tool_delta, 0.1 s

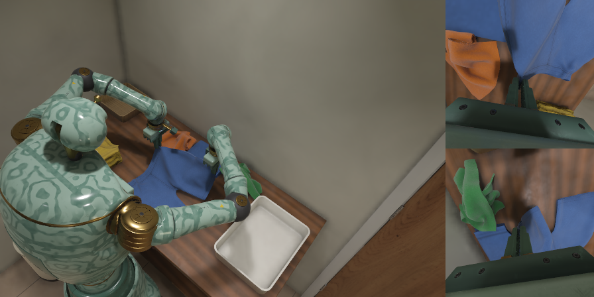R 78 1085 832, 0 100 0, -62 0 -79, 4. L -176 1116 977, 0 100 0, -62 0 -79, 7. Base. Camera 1249, 8 75 66, 99 -10 0

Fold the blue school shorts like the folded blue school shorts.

R500485506501500500501 L500486507501500500498 B500500500
